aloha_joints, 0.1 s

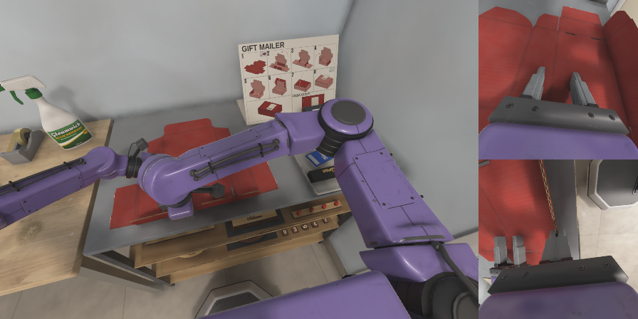R joints 99 9 85 109 -62 -102 39, 374 72 59, 19 1 -98, -98 -5 -19, 3. L joints 92 53 67 94 -11 -50 105, 526 101 21, 3 -85 -52, -100 -3 0, 50. Torso joints 678. Base. Head -12 51. Camera 124 -16 549, 61 -13 -78, -21 -98 0
[1.608, 0.927, 1.175, 1.646, -0.192, -0.880, 1.836, 0.53, 1.733, 0.161, 1.477, 1.903, -1.081, -1.777, 0.681, 0.03, 0.678, 0.000, 0.000, 0.000, -0.214, 0.892]

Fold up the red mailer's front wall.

[1.632, 0.952, 1.172, 1.657, -0.201, -0.908, 1.865, 0.53, 1.730, 0.160, 1.481, 1.896, -1.061, -1.778, 0.673, 0.00, 0.677, 0.000, 0.000, 0.000, -0.212, 0.892]
